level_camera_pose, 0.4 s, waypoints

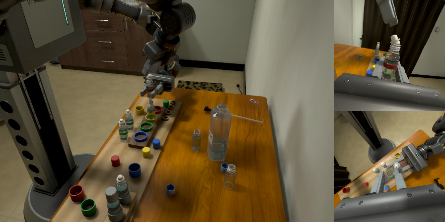R -61 330 745, -42 84 35, 64 0 77, 26. L -74 430 769, -38 0 -92, -92 0 38, 29. Base. Camera 590, -1 55 84, 100 2 0
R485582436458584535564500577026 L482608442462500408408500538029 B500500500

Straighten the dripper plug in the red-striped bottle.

R488584442454580538564500577026 L481607442462500408408500538019
